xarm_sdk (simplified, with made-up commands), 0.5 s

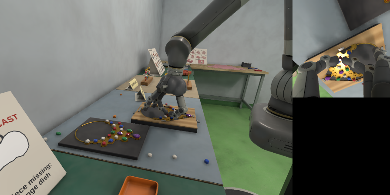R 464 170 848, 8 -1 -100, 98 -17 8, 6, tips 0 -18 158, 30 101 174, 0 11 160, -30 100 174. Base. Camera 217 746 1134, 50 -80 -33, -84 -54 5
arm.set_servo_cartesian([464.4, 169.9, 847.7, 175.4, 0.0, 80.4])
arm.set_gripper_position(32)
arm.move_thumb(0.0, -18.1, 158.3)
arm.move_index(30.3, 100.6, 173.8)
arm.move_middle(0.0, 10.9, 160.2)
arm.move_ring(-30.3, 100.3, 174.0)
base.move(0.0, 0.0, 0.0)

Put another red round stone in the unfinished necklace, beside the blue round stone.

arm.set_servo_cartesian([463.0, 172.0, 836.7, 174.8, 0.1, 80.3])
arm.set_gripper_position(0)
arm.move_thumb(0.0, -14.3, 156.6)
arm.move_index(30.3, 100.4, 173.9)
arm.move_middle(0.0, 5.1, 157.3)
arm.move_ring(-30.3, 100.0, 174.1)
